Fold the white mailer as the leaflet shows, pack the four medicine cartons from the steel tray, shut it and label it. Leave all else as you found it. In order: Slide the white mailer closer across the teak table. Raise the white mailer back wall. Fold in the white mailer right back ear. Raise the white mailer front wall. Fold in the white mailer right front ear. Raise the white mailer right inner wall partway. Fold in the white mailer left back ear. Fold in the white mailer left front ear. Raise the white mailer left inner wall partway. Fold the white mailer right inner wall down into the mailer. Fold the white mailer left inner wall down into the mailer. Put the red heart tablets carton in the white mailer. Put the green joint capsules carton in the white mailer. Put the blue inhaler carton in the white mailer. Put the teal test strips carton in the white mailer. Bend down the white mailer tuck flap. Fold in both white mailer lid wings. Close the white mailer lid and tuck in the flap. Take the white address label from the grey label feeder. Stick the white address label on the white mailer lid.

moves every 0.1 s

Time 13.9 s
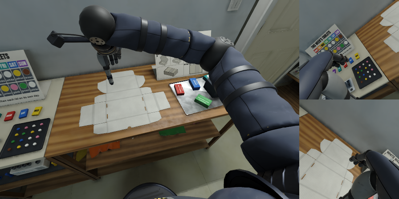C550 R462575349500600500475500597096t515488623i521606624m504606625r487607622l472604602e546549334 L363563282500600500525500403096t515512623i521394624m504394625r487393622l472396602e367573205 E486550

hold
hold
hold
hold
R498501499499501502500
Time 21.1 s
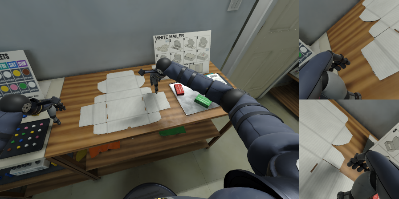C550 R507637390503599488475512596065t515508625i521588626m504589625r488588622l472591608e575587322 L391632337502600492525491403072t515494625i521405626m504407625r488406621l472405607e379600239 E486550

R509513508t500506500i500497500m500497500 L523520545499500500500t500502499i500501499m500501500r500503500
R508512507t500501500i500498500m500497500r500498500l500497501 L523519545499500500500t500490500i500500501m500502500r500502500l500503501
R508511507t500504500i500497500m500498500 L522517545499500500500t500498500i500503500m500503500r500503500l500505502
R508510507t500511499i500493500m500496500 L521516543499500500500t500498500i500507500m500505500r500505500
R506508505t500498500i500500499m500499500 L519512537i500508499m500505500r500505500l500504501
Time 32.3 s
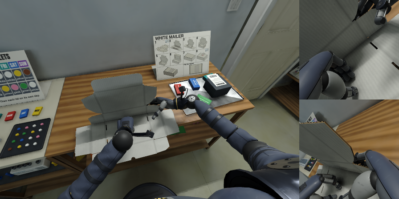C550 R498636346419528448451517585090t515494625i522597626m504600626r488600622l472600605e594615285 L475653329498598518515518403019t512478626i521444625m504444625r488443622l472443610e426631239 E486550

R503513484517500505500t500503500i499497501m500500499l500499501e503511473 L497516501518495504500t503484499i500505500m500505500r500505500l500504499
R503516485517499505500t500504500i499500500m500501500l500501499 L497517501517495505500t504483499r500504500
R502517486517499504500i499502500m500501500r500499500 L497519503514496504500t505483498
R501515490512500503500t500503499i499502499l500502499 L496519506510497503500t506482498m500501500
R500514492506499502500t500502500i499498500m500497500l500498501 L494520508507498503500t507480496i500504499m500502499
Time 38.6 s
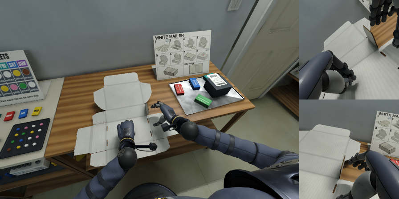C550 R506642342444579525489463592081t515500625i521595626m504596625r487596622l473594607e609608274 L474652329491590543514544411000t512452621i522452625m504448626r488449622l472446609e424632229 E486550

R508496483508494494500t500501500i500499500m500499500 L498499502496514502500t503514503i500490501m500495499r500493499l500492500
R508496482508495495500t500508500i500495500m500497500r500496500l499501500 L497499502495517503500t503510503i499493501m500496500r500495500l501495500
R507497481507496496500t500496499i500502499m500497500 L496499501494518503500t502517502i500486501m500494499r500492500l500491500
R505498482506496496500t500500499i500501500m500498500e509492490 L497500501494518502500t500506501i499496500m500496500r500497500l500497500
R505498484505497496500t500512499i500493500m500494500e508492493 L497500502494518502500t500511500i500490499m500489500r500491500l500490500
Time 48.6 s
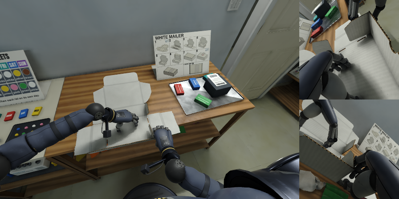C550 R508652318490588546481453586009t516538621i520565623m504560623r487564622l473567609e590624239 L470654332501600501409502458076t515500624i520410626m504408625r488407622l472406607e390594270 E486550

R519508499511501502500t499474503i501522502m500518502r500517500l499520500
R528497504504506501500t500477502i500517501m500520501l500516500e518487493 L498511498
R533487510498510500500t500486500i500507500r500512500 L498508498t500496500
R522490509t500494500i500499500
R507497503499503499500t500497500i500499500m500503500 Lt500495501i501500500
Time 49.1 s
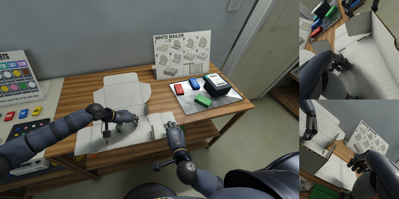C550 R521650320493585553489447584058t515511624i521585625m504583625r487584622l473587609e599618235 L470654332501600501409501458076t515500624i520409626m504408625r488407622l472406607e390594269 E486550

Ri500499500 L499507498t500496501
hold
R502503502501500500500 Lt500498500
R513516506506503501500 Lt500497500
R523527510511506501500 Lt500496500
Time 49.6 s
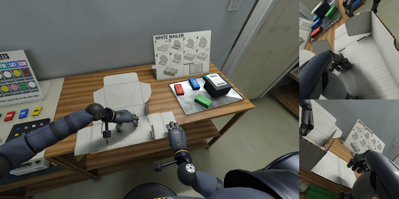C550 R526654322495581558493442581059t515510624i521584625m504584625r487585622l473587609e599618233 L470654332501600501409501458076t515499624i521409626m504408625r488407622l472406607e390594269 E486550

R521522517510505501500 Lt500497501
R514511524505502500500
R508500525e503503517
R504490520e504501515 Lt500499500i500499500
R500472511500500500500e505498508 Lt500499500
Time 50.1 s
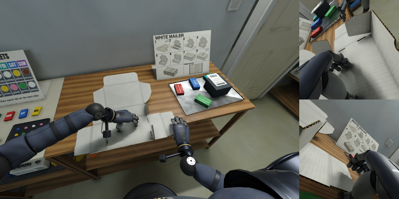C550 R532654333497577564496436577060t515509624i521584625m504584625r487585622l473587609e599618237 L470654332501600501409501458076t515500624i521409626m504408625r488407622l472406607e390594269 E486550

R496457502e506497505 Li500498499m500499500
R489453498e500501505
R481455497e489508507
R472460495e476516507
R465466493e465522506 Lt500498500m500499501
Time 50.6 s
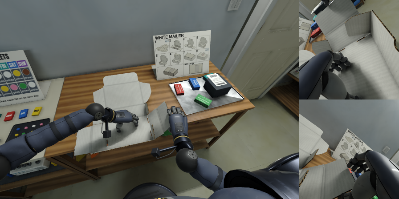C550 R522630331497577564496436577061t514508624i521584625m504584625r487585622l473587609e596621240 L470654332501600501409501458077t515500624i521407625m504408625r488407622l472406607e390594269 E486550

R459474492e455524505
R455482492t502502500e451521504
R458490492e455516502 Lt500497500
R466497493t502502501e465510500
R485501497t502502501
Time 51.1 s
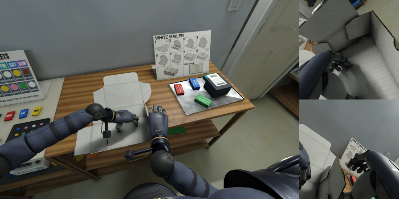C550 R502623326497577564496436576060t514510624i521584625m504584625r487585622l473587609e573631242 L470654332501600501409502458077t515499624i521407625m504408625r488407622l472406607e390594269 E486550

R505502500
R528504501
R543507500 Lt501497501m499500500
R545512494t501499500e553476487
R538515488e547473485
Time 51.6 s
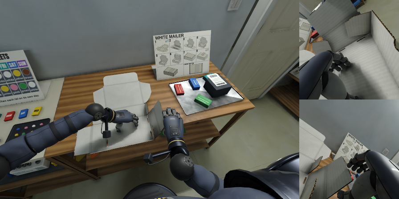C550 R517626325496577564496436577058t516511625i521584625m504584625r487585622l473587609e590624238 L470654332501600501409502458077t515500624i521407625m504408625r488407622l472406607e390594269 E486550

R521510490t500498499e527482489
R506503497t499498499 Lt501496501
hold
Lt501496501
hold
hold
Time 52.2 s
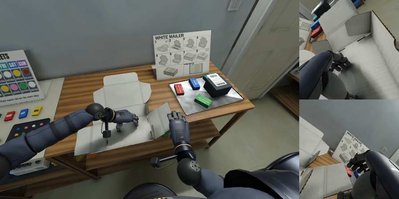C550 R523629322496577564496436577060t515509624i521584625m504584625r487585622l473587609e597620235 L470654332501600501409501458077t515499625i521407625m503408625r488407622l472406607e390594269 E486550

R490500509498494500500 L489502497t501496500m500499500
R480499517496488500500 L480496495
R475498520494485499500 L474495495m501500500
R474497518494483498500 L472496495t500502499
R475497513494483498500 L469498495t499503500
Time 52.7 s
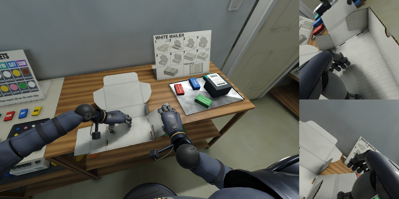C550 R514628329486581557481441579060t515509624i521584625m504584625r487585622l473587609e597621250 L461653329502600501409502458073t516495625i521407625m504407625r488407622l472406607e384592263 E486550

R476499508493483498500e505493543 L468499496500499500500t499503500
R475500505493483497500 L469500497
R475500504493483496500t500498500i500503500m500503500r500503500l500501500 L471500497
R476500503492483496500 L475503496
R478499502492483496500l500501500 L480506497
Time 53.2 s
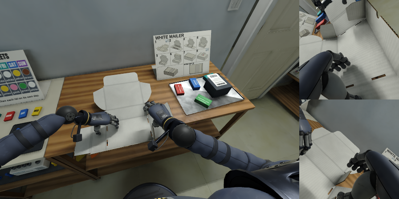C550 R498628332476589538450455574063t515508624i521586625m504587625r487587622l473588609e597618272 L443653327502600501409502458076t515498625i521407625m504407625r488407622l472406607e377588254 E486550

R480500501493483495500l500502500 L484508498
R482500501493484495500t500497500i500502500m500502500r500502500l500503499 L487508498
R485501501493484494500 L491507498
R486503501494484493500 Lt498505499
R487504502494484493500l499503499
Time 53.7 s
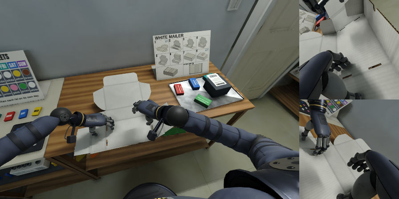C550 R489629332477595519425470559069t515505624i521588625m504589625r487589622l474587610e594611292 L438654327501600501410502457071t517493625i521407625m504407625r488407622l472406607e375588253 E486550

R489506502494484492500 Lt497509499
R491509502495484492500 Lt496510499
R491511502495484492500t500498500i500502500m500502500r500502500l499504499 Lt496511499
R490512501496484492500 Lt496510499
R490514500496484493500
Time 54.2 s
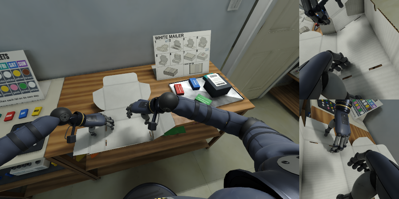C550 R485634332488599506408486538071t515504624i521590625m504590625r487590622l473591609e588604304 L438654327501600501410501457075t516498624i521407625m504407625r488407622l472406607e375588252 E486550

R490516499497484494500 Lt497508499
R490519499499483495500t500498500i500502500m500502500r500502500l500502499
R490525499499482496500 Lt498504499m499501500
R489530499499483498500 Lt498502500
R492530499500489499500
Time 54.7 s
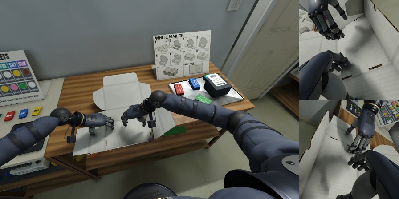C550 R479647331497600500400497503076t515501624i521592625m504592625r487593622l472594607e580603310 L438654327501600501409502458081t514503624i521407625m504407625r488407622l472406607e376588252 E486550

R496527500501495499500 L498506499t499500500
R499521500500498500500 Lt499500500
R500515500 Lt499499500
R500509500
R501509500500500499500 Lt500499500
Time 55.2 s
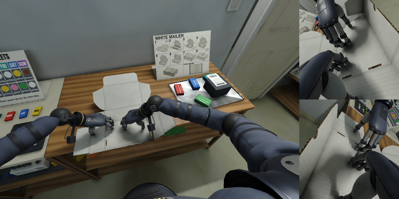C550 R478655331498600500400498498077t515500624i521592625m504592625r487593622l472594607e578605309 L438655327501600501410502457079t514501624i521407625m503407625r488407622l472406607e376588253 E486550

Rt500502501 Lt500499500
Lt501498501m501501501
Rt500503501 L498505499
Rm500500501 L491496498t501497501
L483488498500500498500t501498500m500502500e490489490
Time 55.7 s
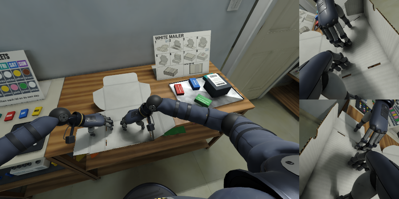C550 R478655331499600500400499498077t515500624i521592625m504592625r487593622l472594607e577605309 L436654326501600501409501458076t514499625i521407625m504408626r488407622l472406607e375587252 E486550

Rt499504501 L481483504503500493500
L482485510505499488500t500500499m500500499
L483489515507498485500m500499500
Rt499505500 L484492518508498483500t500501500m500499500
Rt499503500i500498500 L486494519509499482500
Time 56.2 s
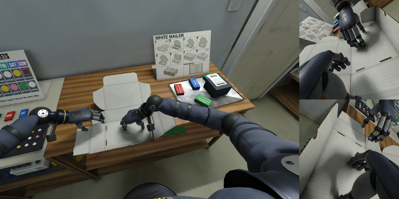C550 R478654331499600500400499498077t515500625i521592625m504592625r487593622l472594607e578605309 L427646332523597512413526457076t515498624i521407625m504408625r488407622l472406607e373588245 E486550

Rt500508501i500496501m500498500 L487496520509499483500
Rt500513501i500494501m500497500 L488497520508498483500
Rt500510501i500497500m500498500 L488497521508498483500
Rt500509501 L488498522508499483500
L490499522508499485500
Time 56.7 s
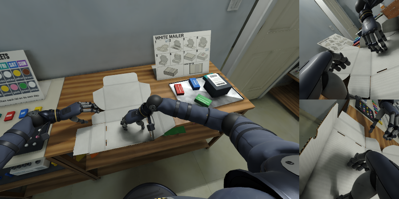C550 R478654331499600500400499498074t516500625i521588626m504591625r487593622l472594607e578605309 L421643343552580528429559462076t515499624i521407625m504408625r488407622l472406607e381599249 E486550

Rt500507500i500501500m500499500 L493502520506499489500
Rt500505500i500502500 L497506518503499494500
Rt499504500 L505514515
Ri500503500m500500501 L513518511e513504514
Rt499503500 L517505504499500502500e501500501
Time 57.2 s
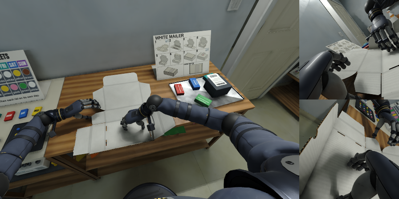C550 R478654331499600500400499498074t516500624i521588626m504591625r487593622l472594607e578605309 L421646351561572533437569466076t515499624i521407625m504408625r488407622l472406607e390603259 E486550

L518489497498500504500e489496487
Rt499503500i500501500m500501500 L521481491496499506500e480492479
Rt499503501i500501500 L524477489495498508500e477486480
L532480491494497510500
L536486495493496511500t502496501
